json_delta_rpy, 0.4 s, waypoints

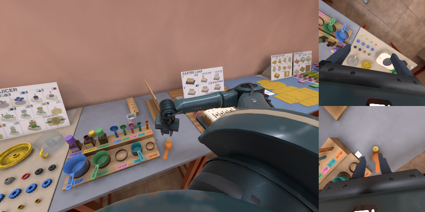R 353 -320 94, 12 -15 -98, -76 -65 1, 34. L 420 332 401, -1 0 -100, 0 100 0, 110. Base. Head -40 38. Camera 96 -55 568, 61 -50 -61, -64 -77 0

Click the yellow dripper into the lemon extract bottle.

{"right": {"position": {"x": -9.2, "y": -15.0, "z": -21.0}, "rotation": {"roll": 0.0, "pitch": -0.1, "yaw": -0.8}}, "left": {"position": {"x": 0.1, "y": 0.2, "z": -0.2}}, "base": {"forward": 0.2, "left": 0.2, "turn_left": 0.0}, "head": {"pan": 0.1, "tilt": 0.0}}
